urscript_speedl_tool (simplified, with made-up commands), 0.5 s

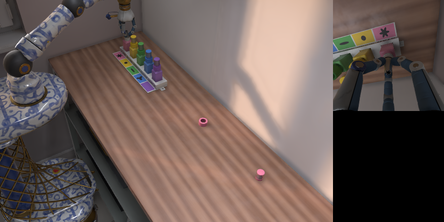R -211 981 1657, -1 100 0, 21 0 98, 14, tips 0 -15 146, 12 7 146, -14 7 146. Base. Camera 1110, 0 69 73, 100 -1 0

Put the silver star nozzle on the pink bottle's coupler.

speedl(in_tool([0.000, 0.000, -0.002, 0.00, 0.00, 0.00]), a=5)
rq_move(222)
set_thumb([0.000, -0.029, 0.013])
set_index([0.033, 0.016, 0.017])
set_middle([-0.037, 0.023, 0.020])
set_base([0.000, 0.000, 0.000])
